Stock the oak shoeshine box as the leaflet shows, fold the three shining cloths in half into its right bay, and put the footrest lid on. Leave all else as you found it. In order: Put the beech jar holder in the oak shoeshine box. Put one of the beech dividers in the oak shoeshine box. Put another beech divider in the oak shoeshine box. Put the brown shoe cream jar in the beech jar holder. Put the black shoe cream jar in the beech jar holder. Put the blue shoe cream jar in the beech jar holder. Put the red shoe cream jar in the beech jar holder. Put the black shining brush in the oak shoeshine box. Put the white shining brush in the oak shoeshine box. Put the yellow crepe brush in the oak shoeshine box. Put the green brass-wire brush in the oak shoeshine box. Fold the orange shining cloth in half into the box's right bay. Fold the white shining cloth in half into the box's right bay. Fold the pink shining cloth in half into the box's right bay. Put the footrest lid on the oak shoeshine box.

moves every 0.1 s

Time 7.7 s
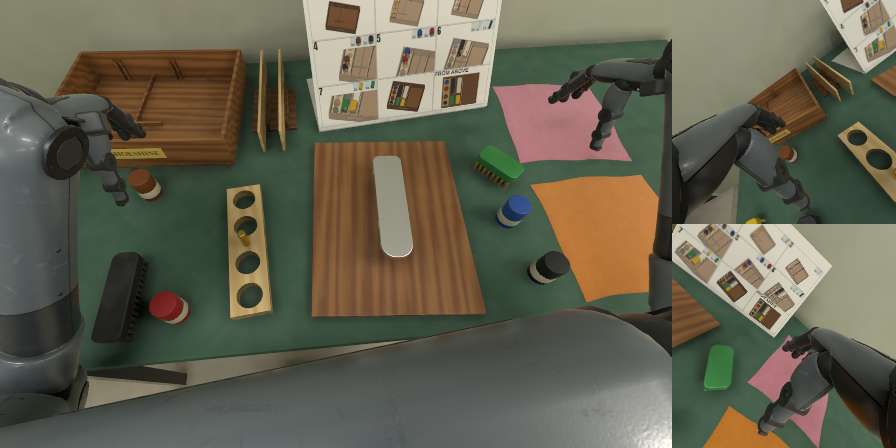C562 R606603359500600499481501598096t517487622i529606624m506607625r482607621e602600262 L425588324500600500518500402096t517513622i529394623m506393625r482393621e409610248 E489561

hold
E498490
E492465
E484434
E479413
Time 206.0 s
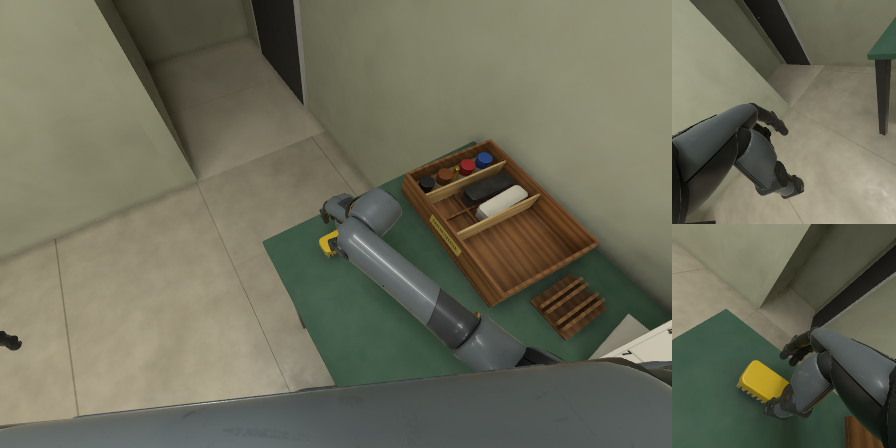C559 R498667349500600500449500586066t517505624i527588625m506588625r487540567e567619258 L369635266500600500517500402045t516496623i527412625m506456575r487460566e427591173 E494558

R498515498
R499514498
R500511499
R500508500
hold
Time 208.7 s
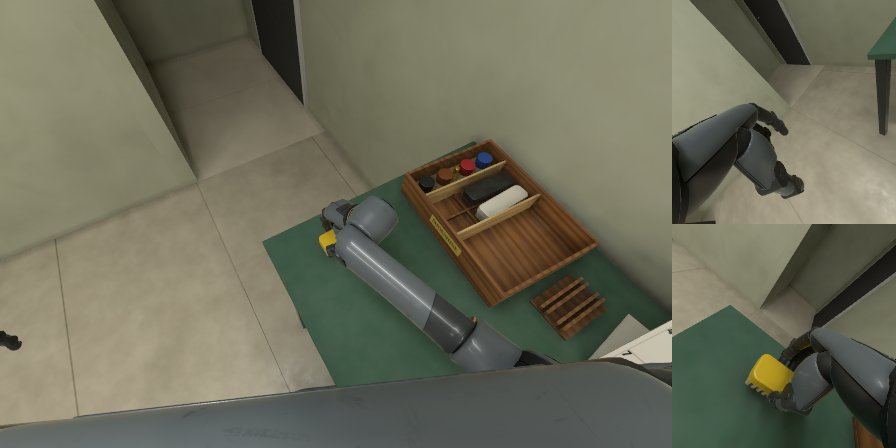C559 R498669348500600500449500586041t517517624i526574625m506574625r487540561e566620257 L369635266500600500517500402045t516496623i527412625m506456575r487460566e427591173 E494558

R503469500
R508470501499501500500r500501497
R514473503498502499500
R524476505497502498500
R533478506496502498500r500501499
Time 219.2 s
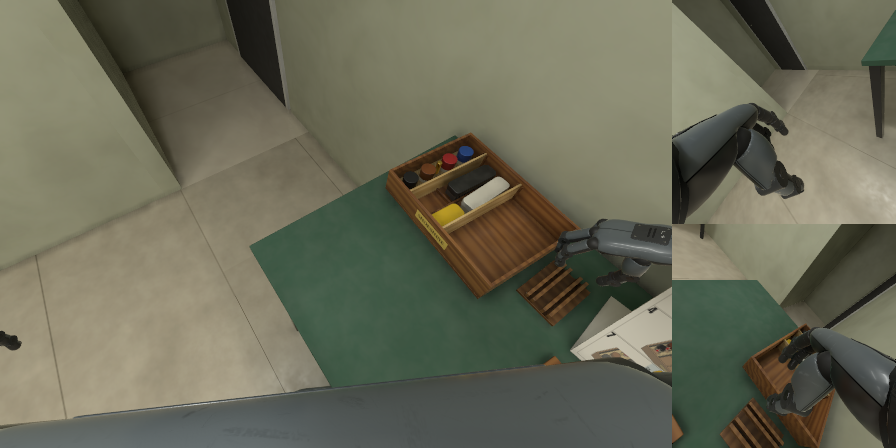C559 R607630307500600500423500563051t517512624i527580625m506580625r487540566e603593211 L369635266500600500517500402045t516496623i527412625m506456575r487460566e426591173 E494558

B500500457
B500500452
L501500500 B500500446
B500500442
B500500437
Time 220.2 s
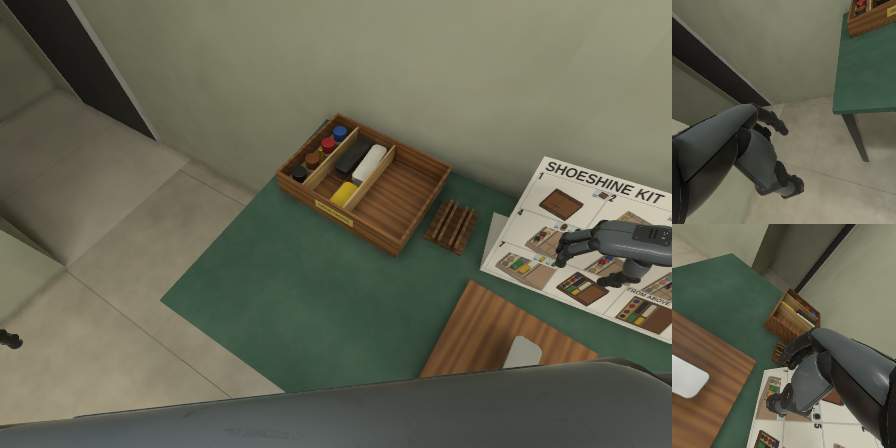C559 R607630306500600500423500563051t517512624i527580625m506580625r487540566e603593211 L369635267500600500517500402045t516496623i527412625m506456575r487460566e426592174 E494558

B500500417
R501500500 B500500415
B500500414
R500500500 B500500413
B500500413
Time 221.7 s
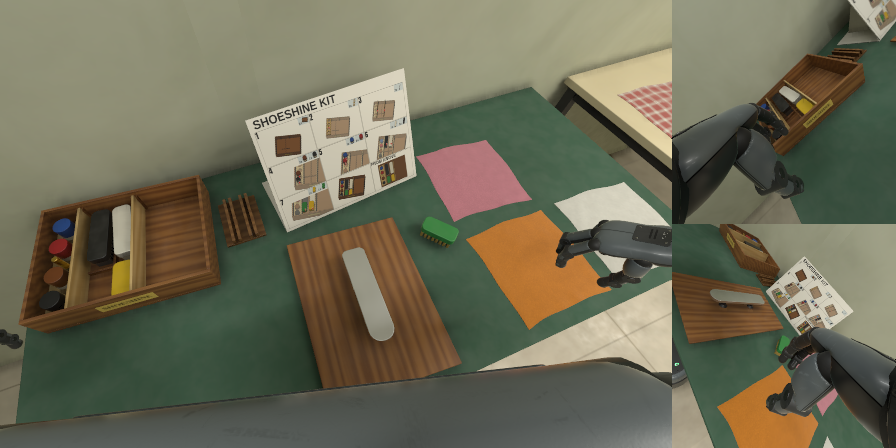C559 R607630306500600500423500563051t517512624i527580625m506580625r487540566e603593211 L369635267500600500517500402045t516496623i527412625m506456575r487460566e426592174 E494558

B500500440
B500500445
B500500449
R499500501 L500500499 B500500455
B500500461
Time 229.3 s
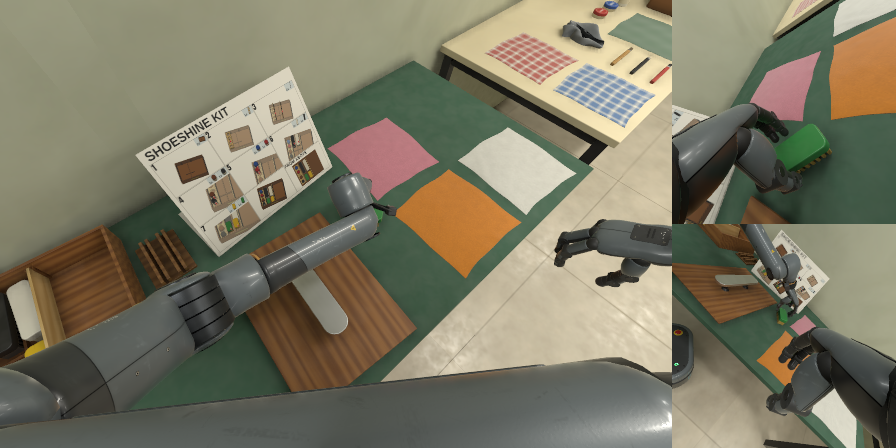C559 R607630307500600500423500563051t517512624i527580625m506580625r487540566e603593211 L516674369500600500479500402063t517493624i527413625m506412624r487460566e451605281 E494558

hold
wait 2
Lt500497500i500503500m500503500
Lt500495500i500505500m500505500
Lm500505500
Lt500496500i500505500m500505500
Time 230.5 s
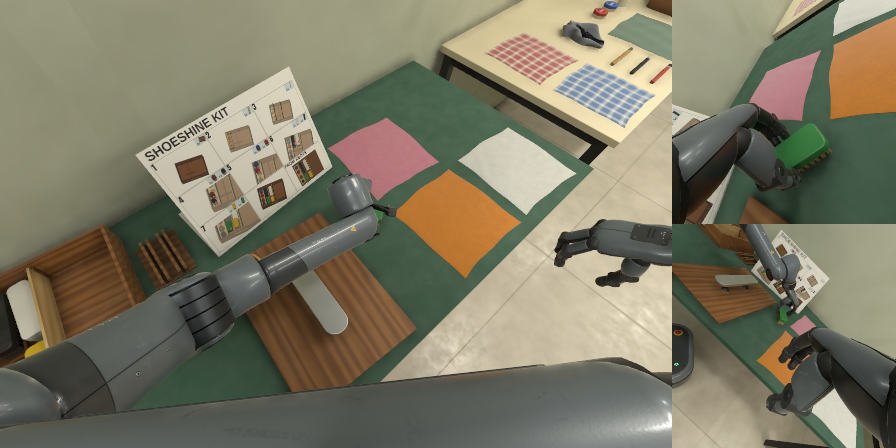C559 R607630307500600500423500563051t517512624i527580625m506580625r487540566e603593211 L516674369500600500479500402045t517485624i526424625m506424625r487460567e451605281 E494558

Lt500496500i500505500m500505500
Lt500499500i500501500m500501500
Lt500491499i500503500m500503499r500500499
Lt501483497i500507499m500507498r500500497
Lt501478496i499510498m500510497
Lt502480496r500500497
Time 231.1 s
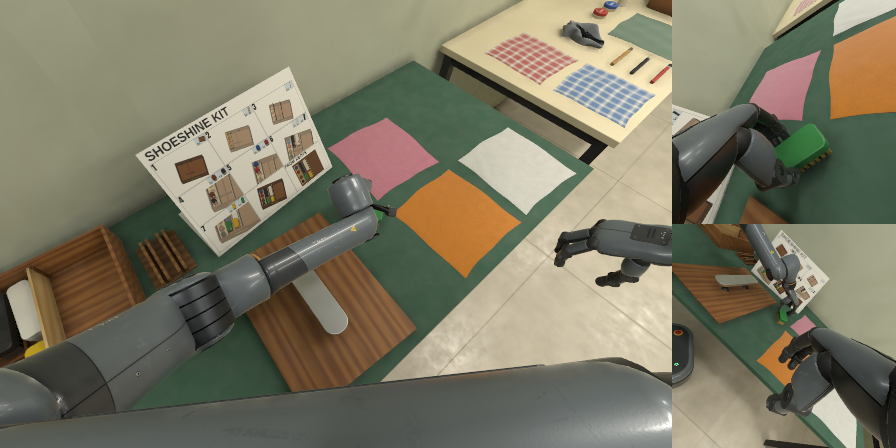C559 R607630307500600500423500563051t517512624i527580625m506580625r487540566e603593211 L516674369500600500479500402041t517483623i526426625m506425625r487460564e451605281 E494558

Lt502478496i499513498m500512497r500500497
Li499512498r500500497
L500500500r500500497
Lr500500497
L500499500
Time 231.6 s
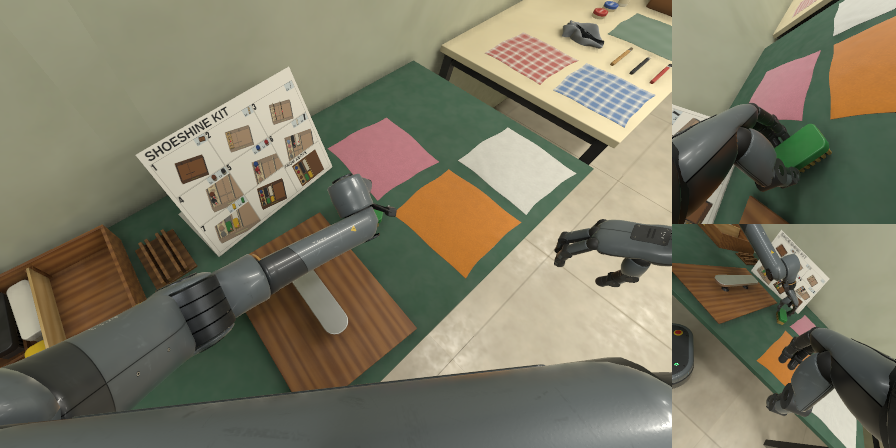C559 R607630307500600500423500563051t517512624i527580625m506580625r487540566e603593211 L516674369500600500479500402040t517483624i526426625m506426625r487459559e451605281 E494558

L499491500r500499498
L498481500
L497471500
L496465499r500499499e484499502
L492467497500501500500e481500502
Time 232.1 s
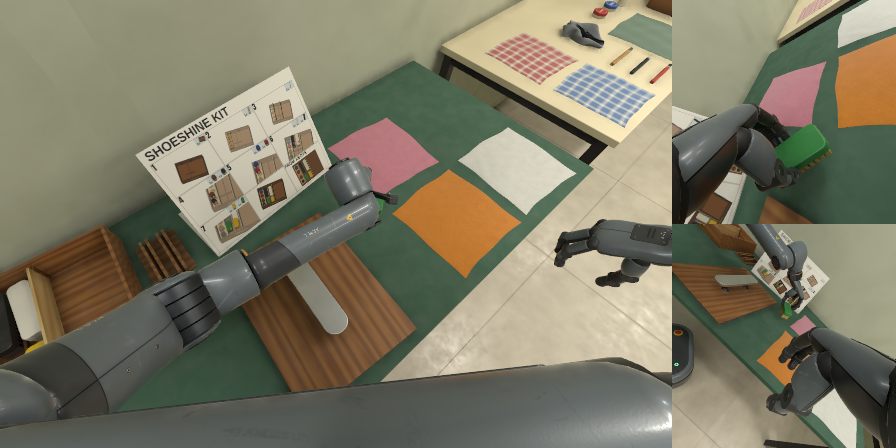C559 R607630307500600500423500563051t517512624i527580625m506580625r487540566e603593211 L514661369500600500479500402040t516483624i526426625m506426625r487458557e446605281 E494558

L487472496500503500500e478500500
L479478493500504500500e470499498
L472481488500505500500e463500494
L464483484500505500500
L459484481500505500500
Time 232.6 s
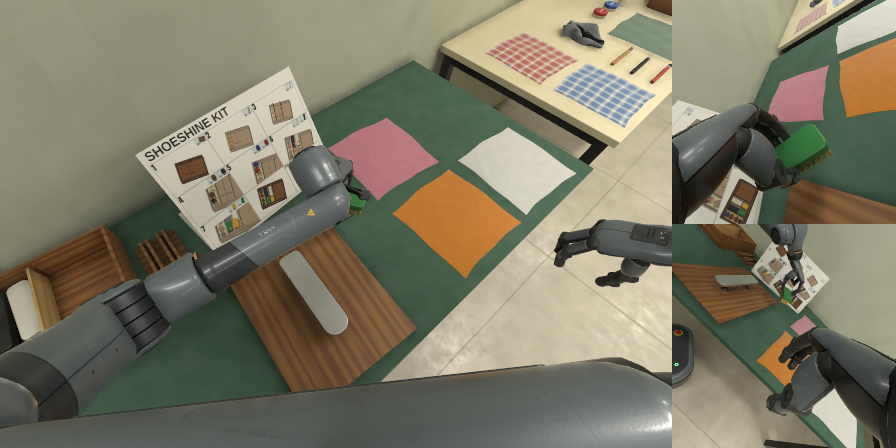C559 R607630307500600500423500563051t517512624i527580625m506580625r487540566e603593211 L500650363500600501472501404040t516483624i526426625m506426625r487458557e429606278 E494558

L454486479499505500500
L451488477499506500500
L450489477500506500500e453492473
L450491477500505500500e454488472
L452494477499505500500
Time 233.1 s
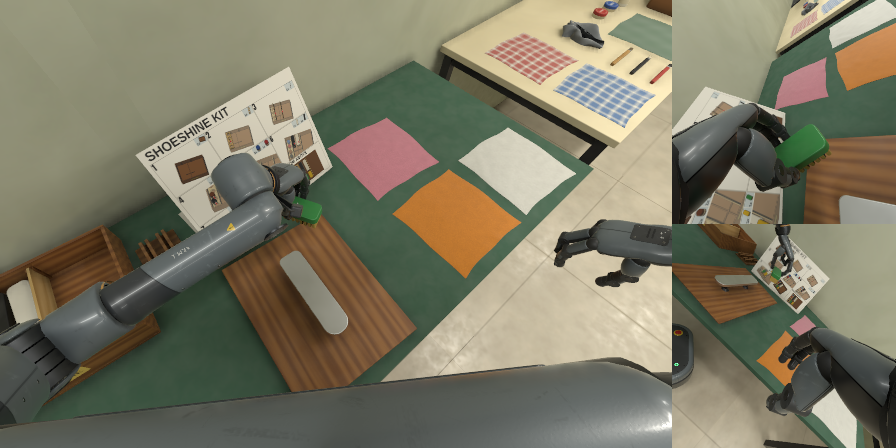C559 R607630307500600500423500563051t517512624i527580625m506580625r487540566e603593211 L474645351501600501463501407040t516483624i526426625m506426625r487458557e405604264 E494558

L455496478499505501500
L457496479499505501500
L458497480499505500500
L459498481499505500500
L459498481500505500500
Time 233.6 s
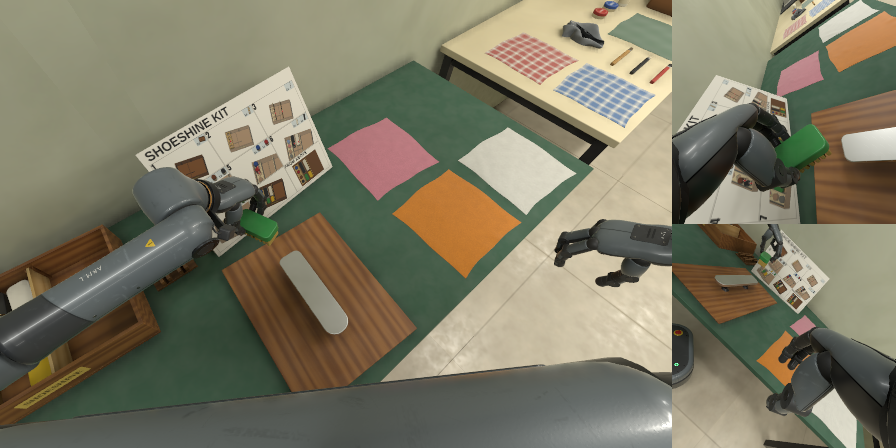C559 R607630307500600500423500563051t517512624i527580625m506580625r487540566e603593211 L451643340500600500454500411040t516483624i526426625m506426625r487458557e387593248 E494558

L458498481500505500500
L459498481500505500500
L459498480499505500500
L459498480499505500500
L459498480500505500500
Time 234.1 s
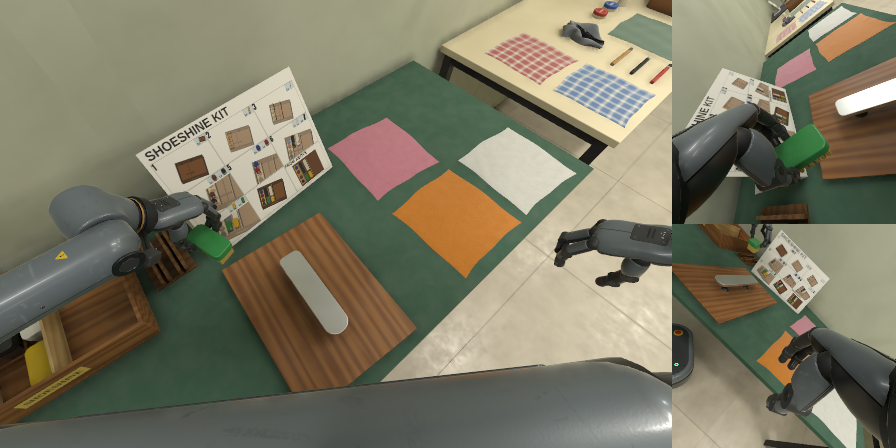C559 R607630307500600500423500563051t517512624i527580625m506580625r487540566e603593211 L429642330501600501446501416040t516483624i526426625m506426625r487458557e374574234 E494558

L459499480500505500500e487448487
L460499480499505500500t503478496r500499499
L460499480499505501500
L460500478499505500500
L460500477499505500500
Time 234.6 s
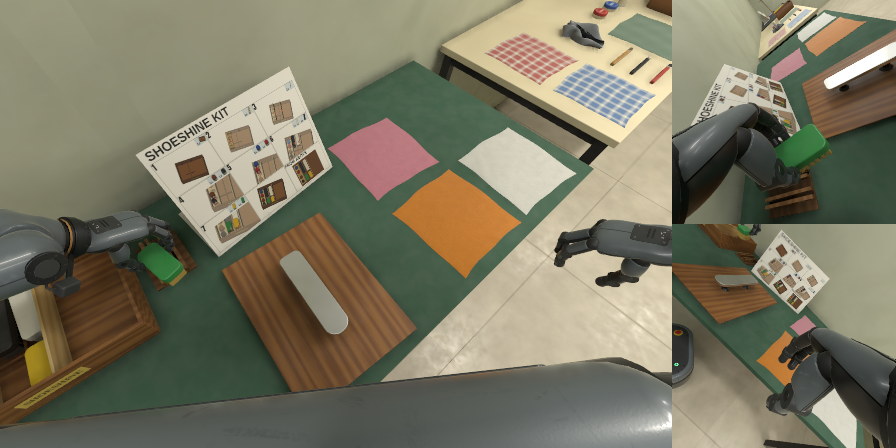C559 R607630307500600500423500563051t517512624i527580625m506580625r487540566e603593211 L406642318500600501439501421040t517483624i526426625m506427625r486457556e370546229 E494558

L460500477499505500500
L462500477499505500500
L464500476500505501500
L465500475500505503500
L465500474501504505500
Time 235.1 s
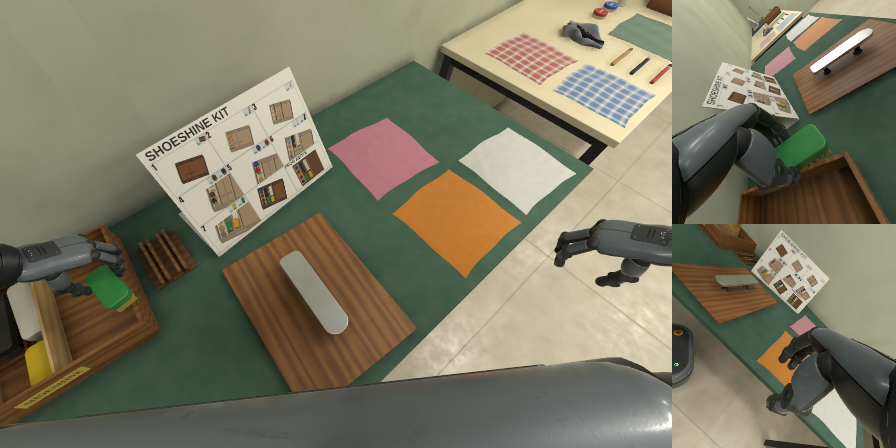C559 R607630307500600500423500563051t517512624i527580625m506580625r487540566e603593211 L386642306496600502432499426040t517483624i526426625m506427625r486457556e374527232 E494558

L465500475501504506500e507479505
L469500478501503506500e503490495
L474500480501502504500e501497490
L476501481501502504500e501498490
L474502480501502505500e500500489
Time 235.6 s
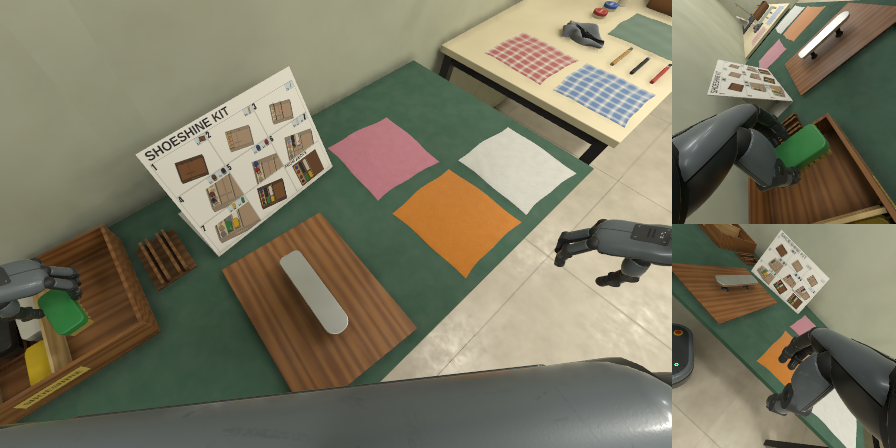C559 R607630307500600500423500563051t517512624i527580625m506580625r487540566e603593211 L370642295487599505429494430040t517483624i526426625m506427625r486457556e376521230 E494558

L472503478501503506500e500501488
L471504476502503506500e500503488
L467505473502503507500e501503486
L465505472502503507500e501505485
L464505470502503507500e501506485
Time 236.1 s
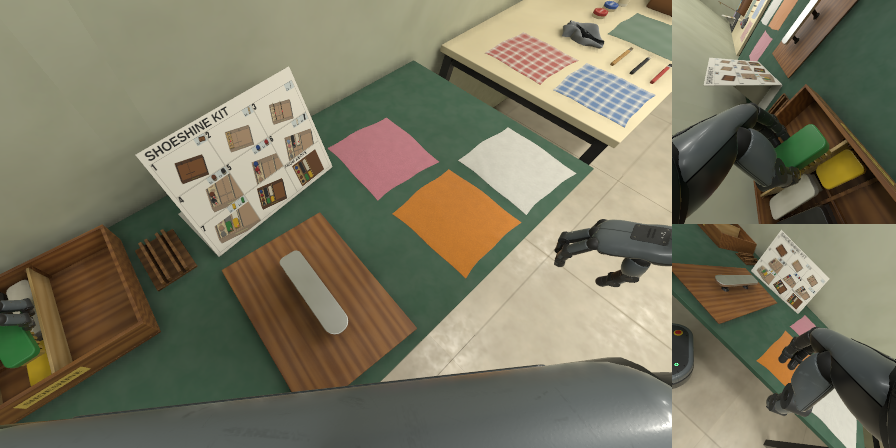C559 R607630307500600500423500563051t517512624i527580625m506580625r487540566e603593211 L352644282475596510426488434040t517483624i526426625m506427625r486457556e376523223 E494558

L467505471502503507500e501507486
L470505473501502507500e500508489
L475505477501502505500e501508489
L481504483501502504500e501507491
L488503489501501503500
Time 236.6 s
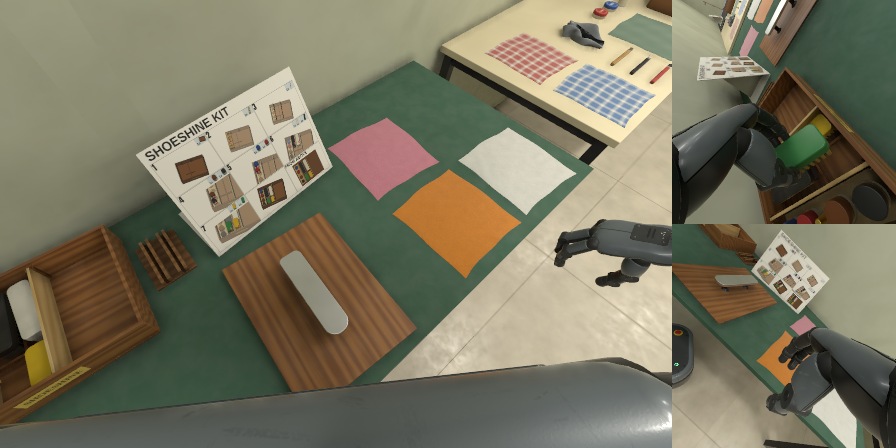C559 R607630307500600500423500563051t517512624i527580625m506580625r487540566e603593211 L338646270466593514424482437040t517483624i526426625m506427625r486457556e376527217 E494558

hold
L499500499
hold
hold
L499500500
L499500499499500499500
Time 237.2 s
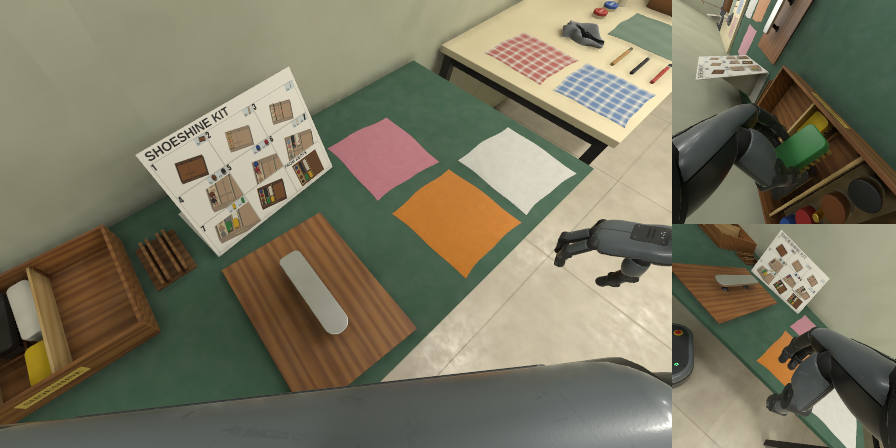C559 R607630307500600500423500563051t517512624i527580625m506580625r487540566e603593211 L337647269466593514425482437040t517483624i526426625m506427625r486457556e376527217 E494558

L498500499
L497500499498500499500
L497500499498500499500
L498501499499500499500t501477496
hold
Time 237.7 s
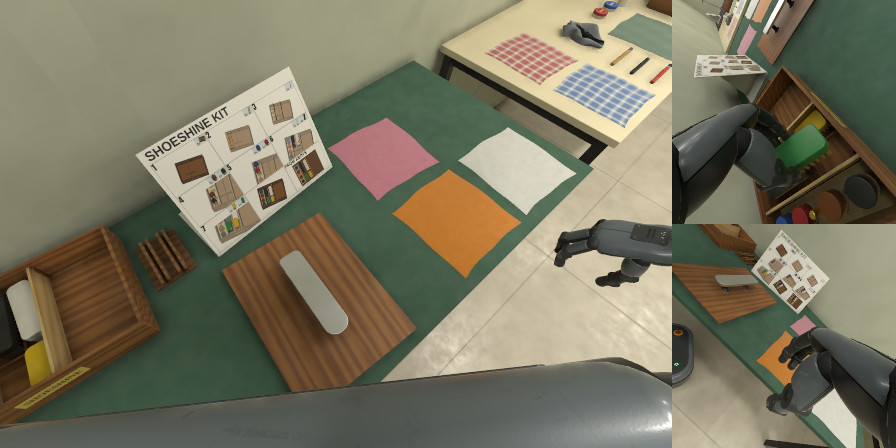C559 R607630307500600500423500563051t517512624i527580625m506580625r487540566e603593211 L336647268467594512424482437040t517483624i526426625m506427625r486457556e376527219 E494558

hold
hold
R501502500 L500502500
R501508500e500508500 L500508500e500509498
R500517500e500517500 L500516501e500517499
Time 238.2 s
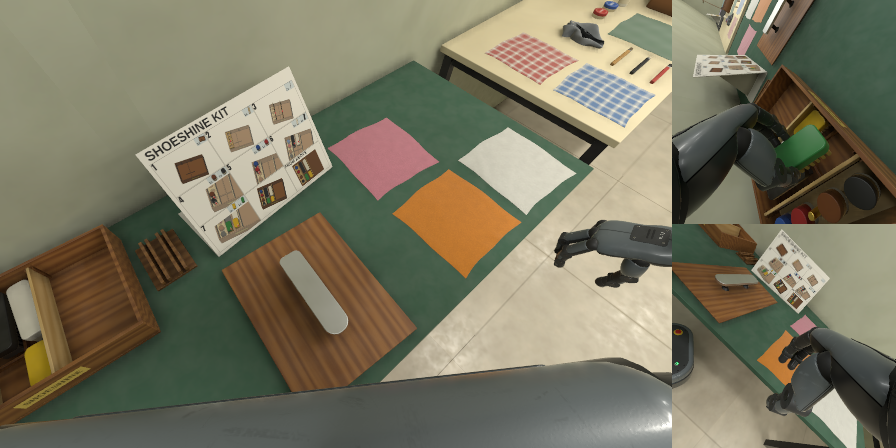C559 R607631307500600500423500563051t517512624i527580625m506580625r487540566e603593211 L336648269467594512424482437040t517483624i526426625m506426625r486457556e375528219 E494558

R499524500e499522500 L500523500e500523501
R500525500e499522499 L500525500e499524502
R500523500e499521500 L500523500e499523501
R500520500e500520500 L500520500e500520500
R500519500e500520500 L500519500e500520499
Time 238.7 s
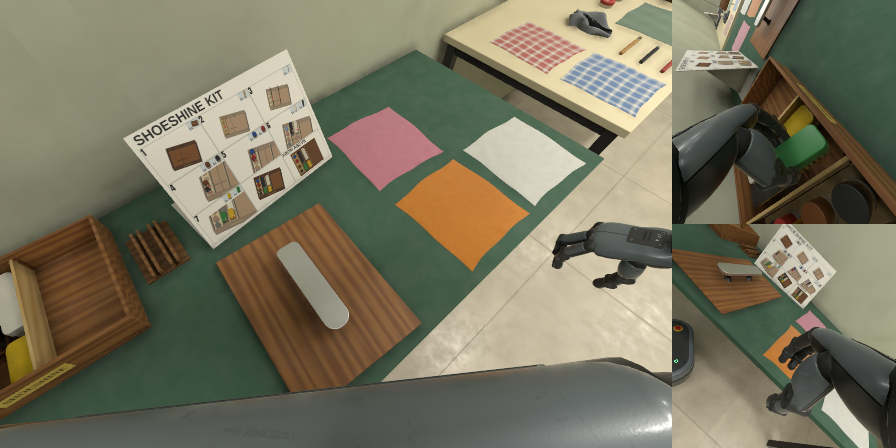C559 R607632307500600500423500563051t517512624i527580625m506580625r487540566e602594211 L336649268467594512424482437040t517483624i526426625m506426625r486457556e375529220 E494558

R500517500e501520500 L501517500e501518499
R500511500e502517500 L500511500e502515495
L500504499
hold
hold
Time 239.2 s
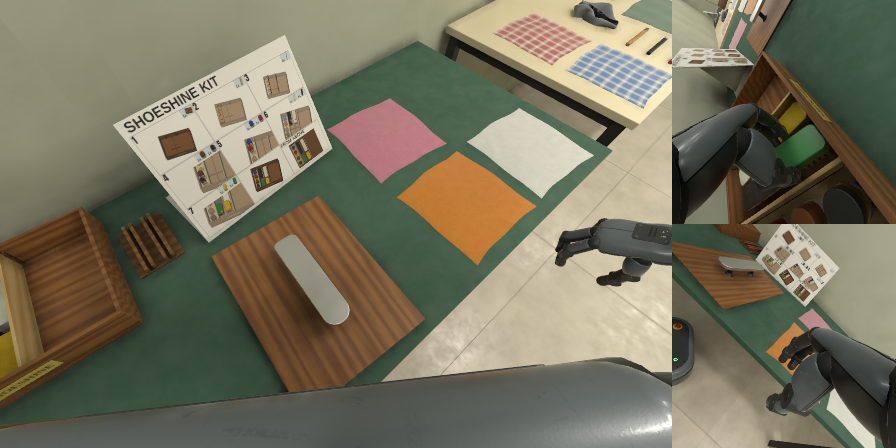C559 R607630307500600500423500563051t517512624i527580625m506580625r487540566e603593211 L336647268468594512424482437040t517483624i526426625m506426625r486457556e376528218 E494558

hold
hold
R500502500 L500501500
R500505500e500504500 L500504500e500504501
R500506500e500507500 L500506500e500507501
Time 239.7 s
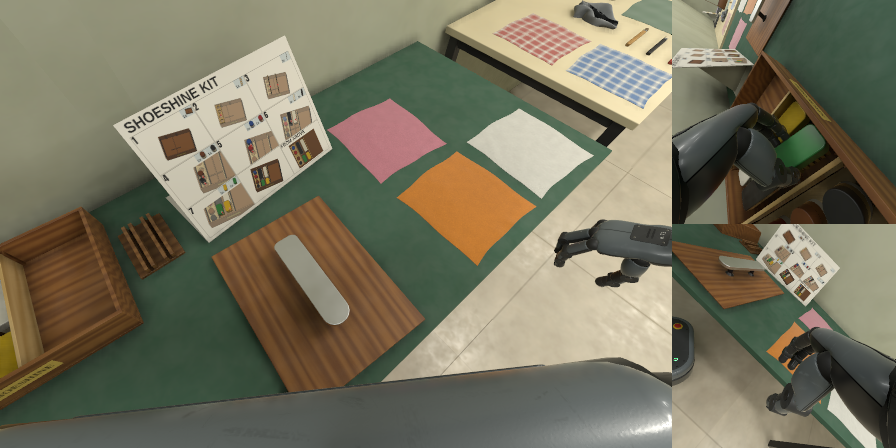C559 R607630307500600500423500563051t517512624i527580625m506580625r487540566e603593211 L336647268468594512424482437040t517483624i526426625m506426625r486457556e376528219 E494558

R500504500 L500505500e500505500
hold
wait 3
Lt501486498i500507499m500507498
Lt500498500i500501500m500501500
Lt500501500i500499500m500499500
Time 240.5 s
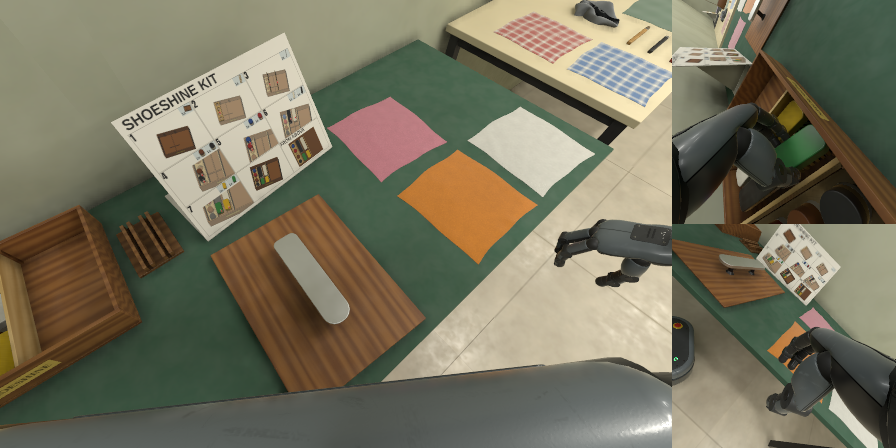C559 R607630307500600500423500563051t517512624i527580625m506580625r487540566e603593211 L336647268468594512424482437041t517484624i526426625m506426625r486457556e376528219 E494558

Lt500501500i500498500m500498500
Lt500501500i500498500m500498500
Lt500502500i500498500m500498500
Lt500503500i500496500m500496500r500501503
Lt500501500r500502506
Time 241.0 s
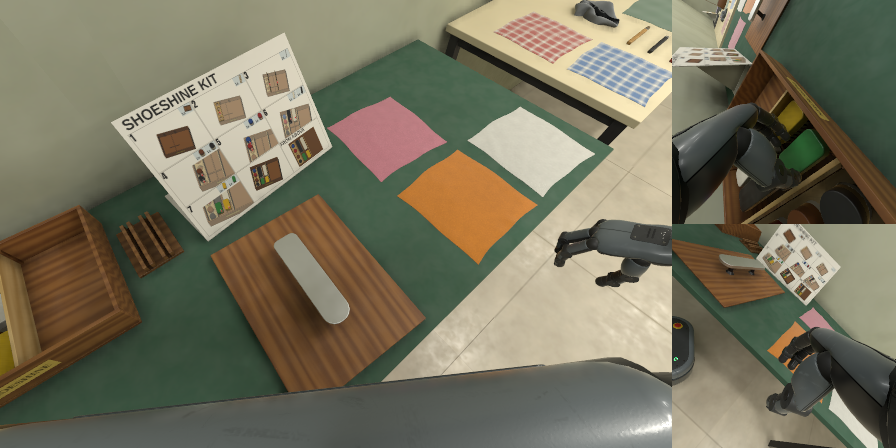C559 R607630307500600500423500563051t517512624i527580625m506580625r487540566e603593211 L336647268468594512424482437048t517487624i526422625m506422625r486457557e376528219 E494558

Lr500503506
Lt500499500r500502506
L500499500r500501505
L500498500
L500496500
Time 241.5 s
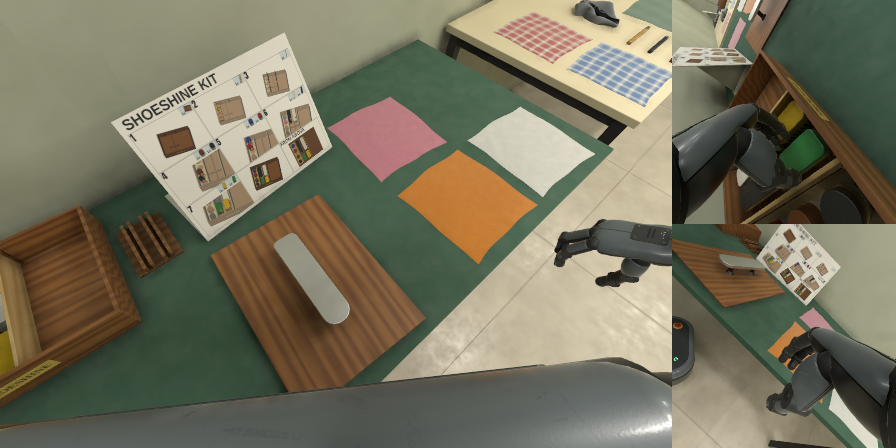C559 R607630307500600500423500563051t517512624i527580625m506580625r487540566e603593211 L336647268468594512424482437050t517486624i527420625m506420625r487460566e376528218 E494558

L500493500
L500488500
L500483500
L500479499
L500476499
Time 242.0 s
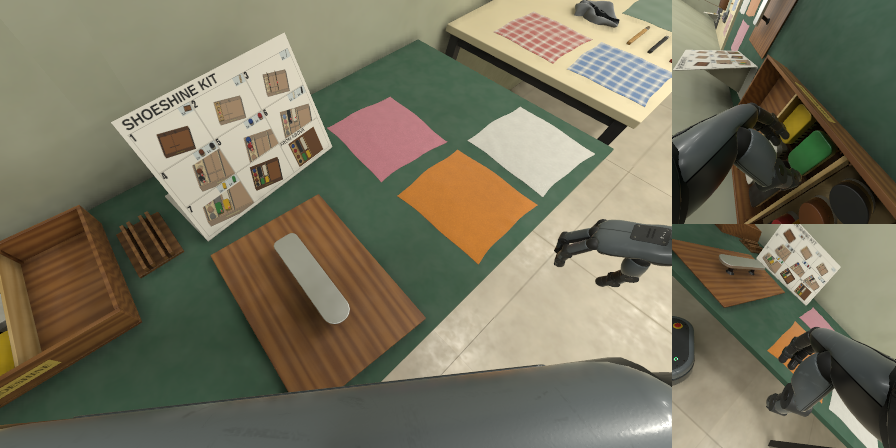C559 R607630307500600500423500563051t517512624i527580625m506580625r487540566e603593211 L336640268468594512424482437050t517486624i527420625m506420625r487460566e378525212 E494558

L500476500
L500477500
L500482500
L500490501
hold
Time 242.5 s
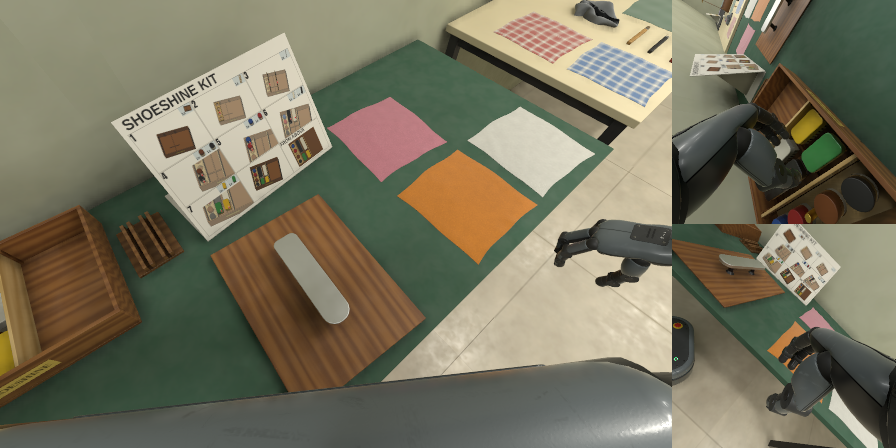C559 R607630307500600500423500563051t517512624i527580625m506580625r487540566e603593211 L336629268468594512424482437050t517486624i527420625m506420625r487460566e382522206 E494558

R500500500
hold
hold
hold
hold
L501498504499502500500
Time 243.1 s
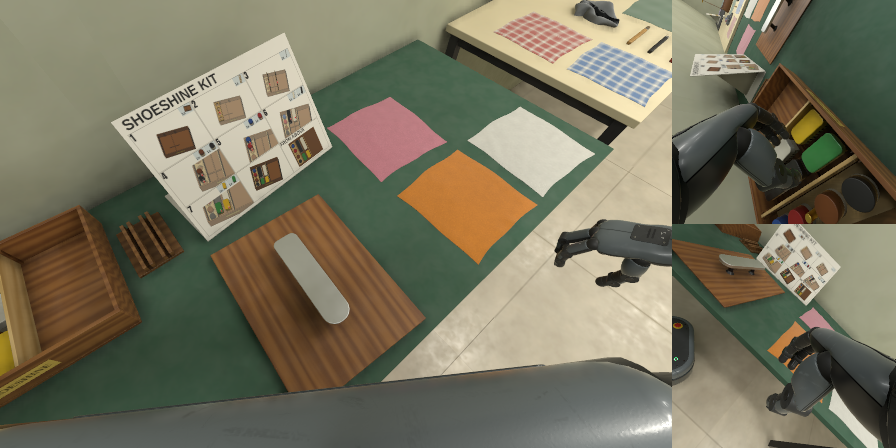C559 R607630307500600500423500563051t517512624i527580625m506580625r487540566e603593211 L336629269468594512424482437050t517486624i527420625m506420625r487460566e382522206 E494558

L502496510498503500500
L504494516498504500500
L506492522498506499500e495497513
L510490527497508499500e494496517
L513490531496509499500e494497519
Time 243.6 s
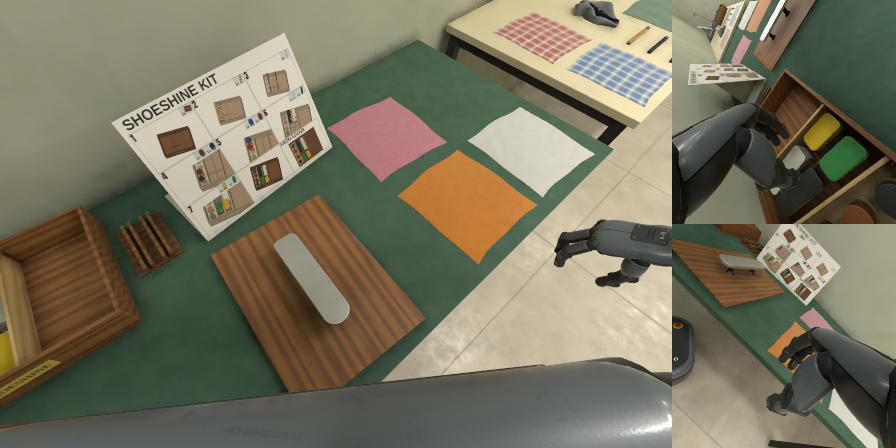C559 R607630307500600500423500563051t517512624i527580625m506580625r487540566e603593211 L340625280470595511417480447050t517486624i527420625m506420625r487460566e380521212 E494558

L518490536495510499500e493499521
L523490539495511498500e492501523
L528491541495512497500e492503525
L533493541494513497500e492506527
L538495541494513497500e492509527
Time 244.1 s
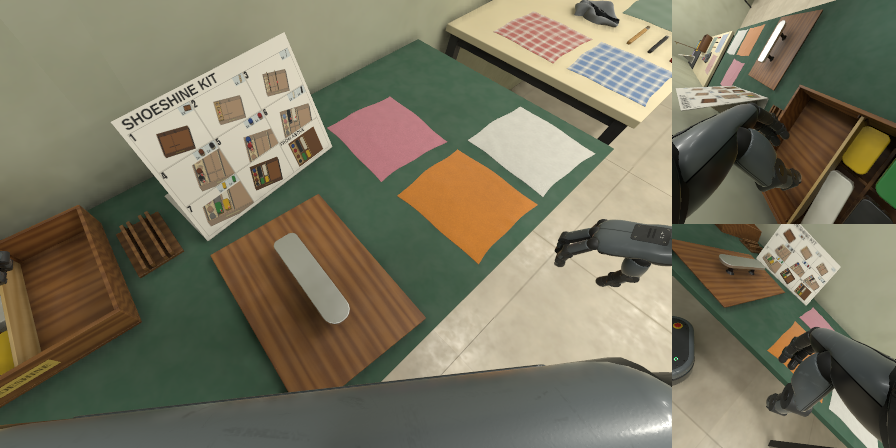C559 R607630307500600500423500563051t517512624i527580625m506580625r487540566e603593211 L355621301476597507407480469050t517486624i527420625m506420625r487460566e376522225 E494558

L543495540494512497500e492512527
L546495537495512496500e493513525
L548495534495511496500e493517524
L548495530496510496500e494521522
L547495525496508496500e495524518
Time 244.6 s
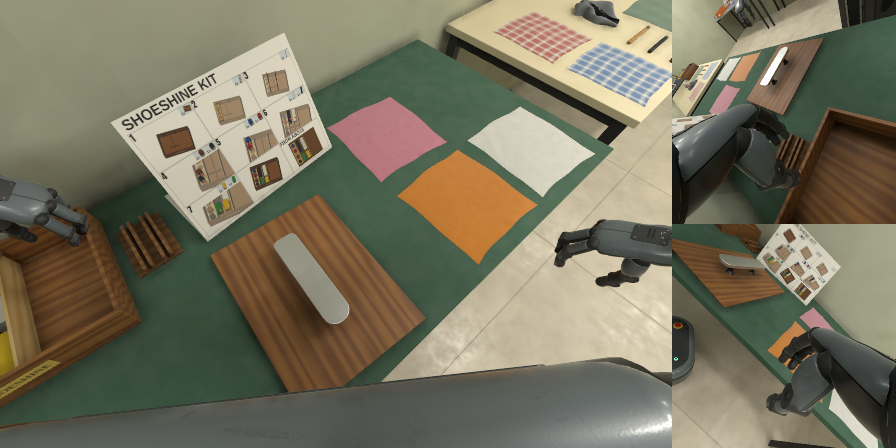C559 R607630307500600500423500563051t517512624i527580625m506580625r487540566e603593211 L380619319484599502402485490050t517486624i527420625m506420625r487460566e372531238 E494558

L544491523498507496500e496525516
L540490518498505495500e497525512
L534489515499503495500e498526509
L528487512500501496500e498527506
L523487509500500496500e498527503
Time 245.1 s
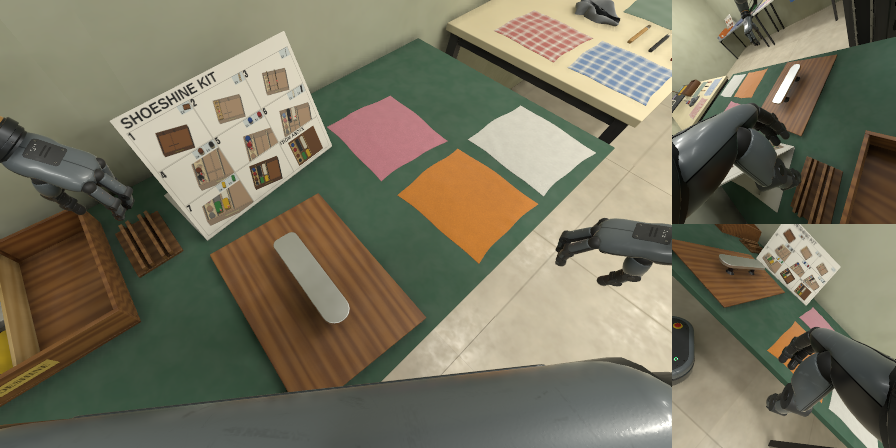C559 R607630307500600500423500563051t517512624i527580625m506580625r487540566e603593211 L399612327492600500400492497050t517486624i527420625m506420625r487460566e371544244 E494558

Re500497500 L516487507500498496500e500526501
L511488505500497496500e500525498
L507488503500497497500e501522498
L504489501500496498500e501518496
L501490500500496498500e501514495
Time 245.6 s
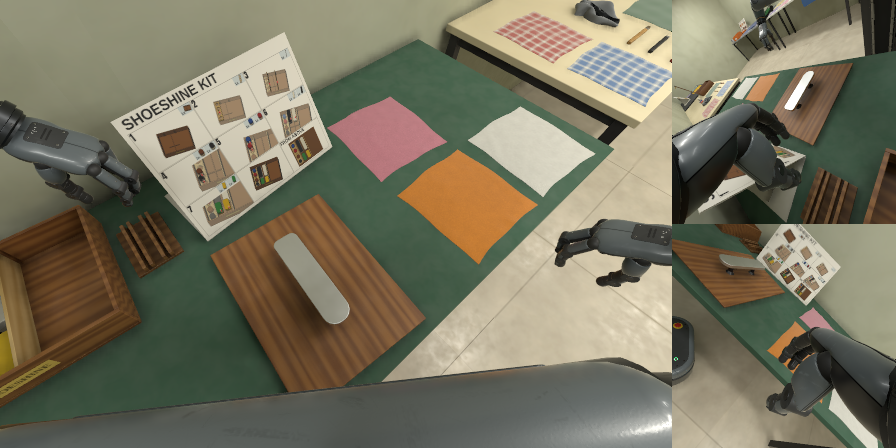C559 R607630307500600500423500563051t517512624i527580625m506580625r487540566e603593211 L404606329498600500400498491050t517486624i527420625m506420625r487460566e371556243 E494558

L499493500500496498500e501513495
L498494500500497498500e501510496
L499497500500498499500e501508498
L499498500e501505500
hold
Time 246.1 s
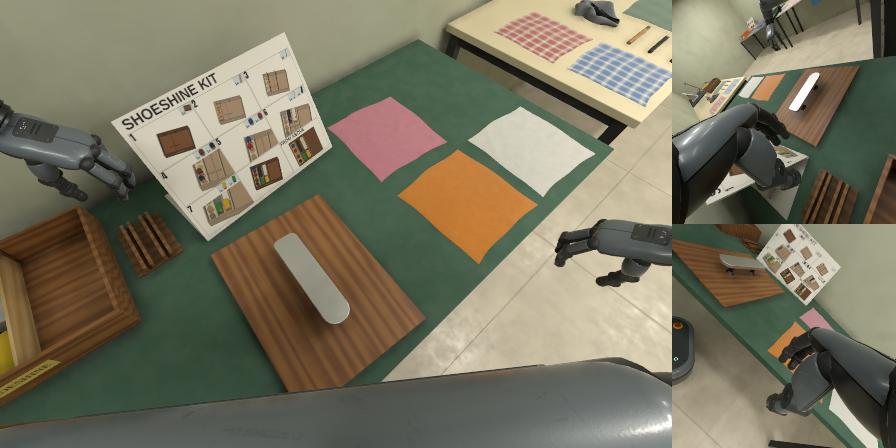C559 R607630307500600500423500563051t517512624i527580625m506580625r487540566e603593211 L404604329500600500401500487050t517486624i527420625m506420625r487460566e371562242 E494558

hold
hold
hold
L499500499 B498500498
B489500494
R500500500 B474500487
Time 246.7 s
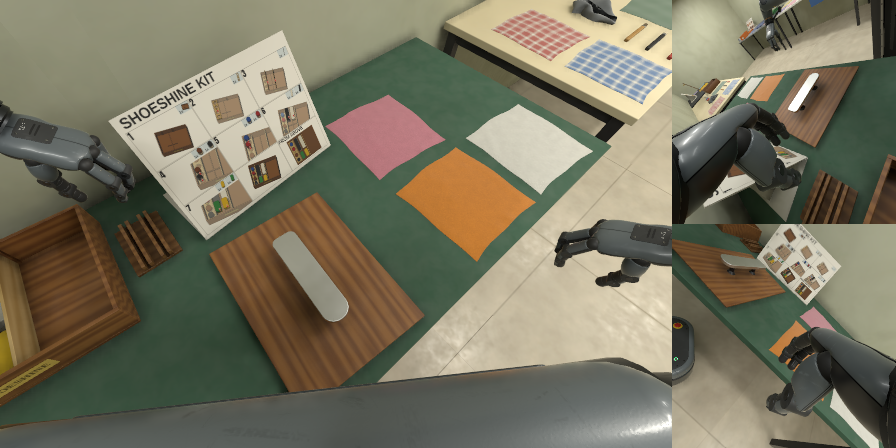C559 R607630306500600499423501563051t517512624i527580625m506580625r487540566e603593211 L404605328500600499401500487050t517486624i527420625m506420625r487460566e371561241 E494558

B459501480
L502496494 B449501474
R502498494 L502497495 B444501473
B446501474
B454501477
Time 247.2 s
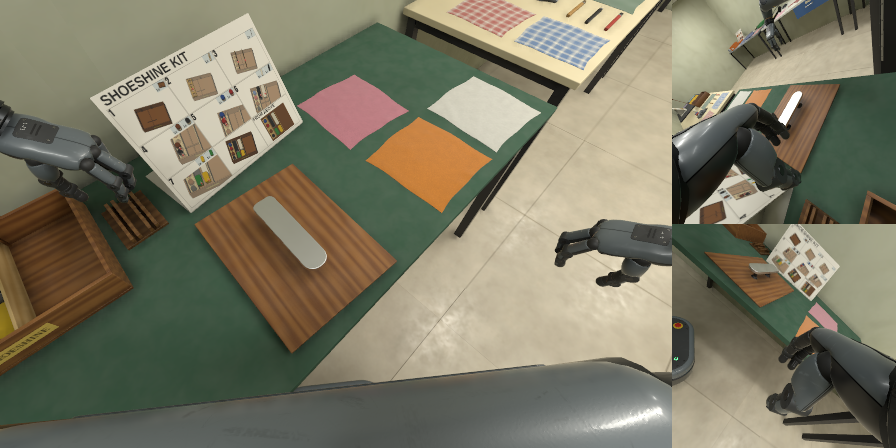C558 R607630307500600500423500563051t517512624i527580625m506580625r487540566e602593216 L404604330500600500401500487050t517486624i527420625m506420625r487460566e371562245 E494558

B466501483
R498501504 B481500493
L499501503 B495500496
B501500490
B501500477
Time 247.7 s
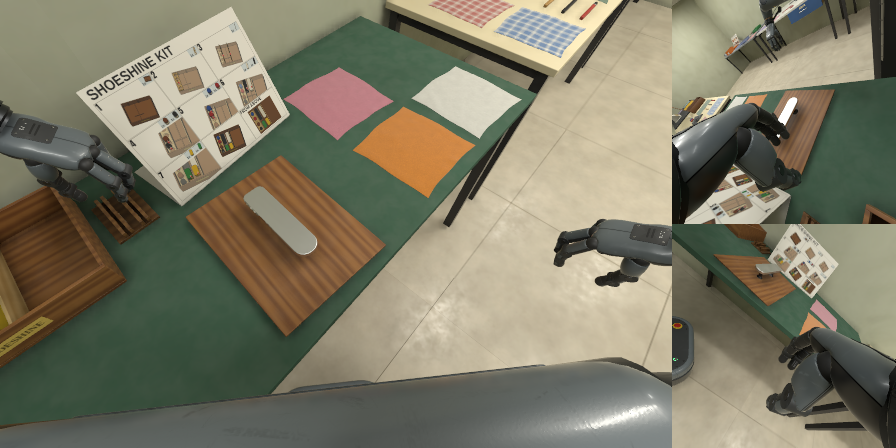C559 R607630307500600500423500563051t517512624i527580625m506580625r487540566e603593211 L404604329500600500401500487050t517486624i527420625m506420625r487460566e372561240 E494558

R501500500 L501501501 B500500463
B500500452
R502500497 B500500443
L501499501 B500500436
R500500501 B500500429
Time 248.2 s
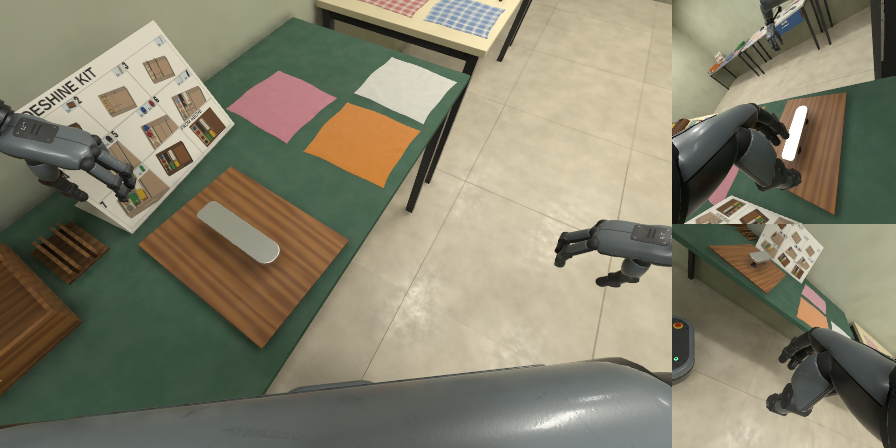C559 R607630307500600500423500563051t517512624i527580625m506580625r487540566e603593213 L404604329500600500401500487050t517486624i527420625m506420625r487460566e371562239 E494558

R500500500 B500500424
L501500500 B500500421
B500500420
B500500420
B500500423
